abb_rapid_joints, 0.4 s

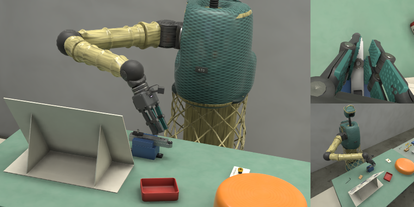R joints 93 41 90 102 103 60 -19, 777 -15 123, 12 53 -84, 98 -22 0, 18. Torso joints 618. Camera 2304 463 902, -87 -28 -39, -33 94 4
MoveAbsJ [92.5,41.4,90.2,102.2,102.8,60.0,-19.3], vmax, fine, tool0;
g_MoveTo 17.6;
Set_torso [618.2];

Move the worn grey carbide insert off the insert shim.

MoveAbsJ [90.7,43.3,90.6,102.5,102.4,60.0,-21.3], vmax, fine, tool0;
g_MoveTo 0.0;
Set_torso [620.2];
